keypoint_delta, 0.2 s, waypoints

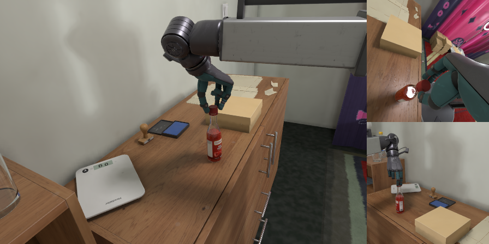R 64 269 599, -4 100 -2, 84 4 54, 28, tips 15 24 122, 24 68 124, 6 67 123, -7 29 65, -17 31 57. Camera 457, -4 46 89, 100 9 0

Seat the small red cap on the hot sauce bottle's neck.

R500500500486500491514501509t500493499i500510499m500509500r499501505l499500508
